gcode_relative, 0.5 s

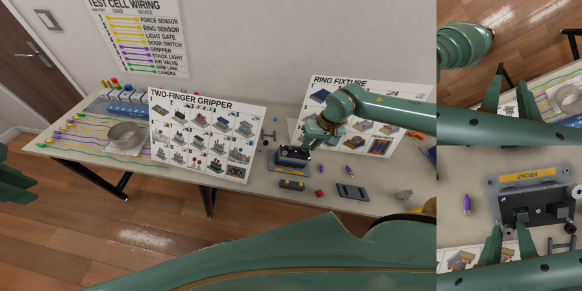R 367 -442 100, 0 -1 -100, 35 94 0, 23. L 304 295 296, 0 0 -100, 91 40 0, 25. Base. Camera 126 -19 553, 59 -15 -80, -25 -97 0

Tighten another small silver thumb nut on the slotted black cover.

T1 G91 G1 X-0.1 Y0.3 Z-0.6 A-0.1 B0.0 C-47.3 S13.1
